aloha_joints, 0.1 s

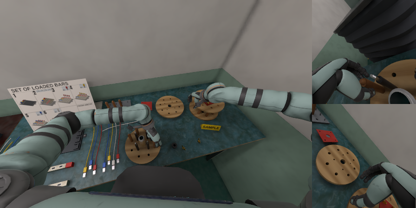R joints 69 64 -83 105 65 -51 68, 509 -200 172, 0 0 -100, 94 34 0, 42, tips 13 12 105, 20 66 105, 6 67 106. L joints 51 35 -71 103 113 -79 -42, 290 26 90, 0 2 -100, 65 76 1, 26, tips 13 -20 104, 20 -59 105, 5 -59 105. Torso joints 384. Base. Head 3 49. Camera 80 3 663, 65 3 -76, 5 -100 0
[0.889, 0.618, -1.233, 1.800, 1.970, -1.376, -0.726, 0.33, 0.013, -0.020, 0.104, 0.020, -0.059, 0.105, 0.005, -0.059, 0.105, 1.199, 1.116, -1.443, 1.834, 1.132, -0.897, 1.181, 0.53, 0.013, 0.012, 0.105, 0.020, 0.066, 0.105, 0.006, 0.067, 0.106, 0.384, 0.000, 0.000, 0.000, 0.052, 0.848]

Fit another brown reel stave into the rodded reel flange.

[0.939, 0.649, -1.220, 1.859, 2.017, -1.392, -0.670, 0.33, 0.013, -0.019, 0.104, 0.020, -0.059, 0.105, 0.005, -0.059, 0.105, 1.199, 1.117, -1.443, 1.834, 1.132, -0.897, 1.182, 0.53, 0.013, 0.011, 0.105, 0.020, 0.067, 0.105, 0.006, 0.067, 0.106, 0.384, 0.000, 0.000, 0.000, 0.051, 0.848]
